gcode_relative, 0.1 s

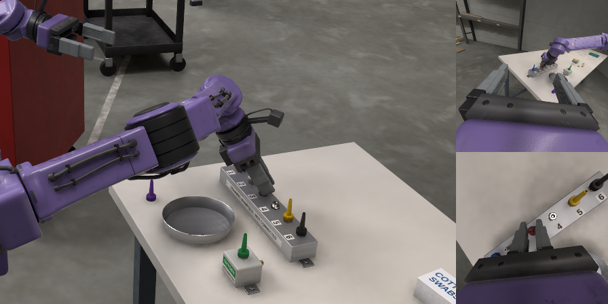R 660 -6 58, 48 -24 -85, -45 -89 0, 19. L 427 358 241, 74 -67 -10, -67 -74 0, 94. Camera -22 -1131 819, 41 78 -47, 90 -43 8

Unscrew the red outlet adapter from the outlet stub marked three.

T1 G91 G1 X0.2 Y0.1 Z0.0 A0.0 B0.0 C5.7 S0.4
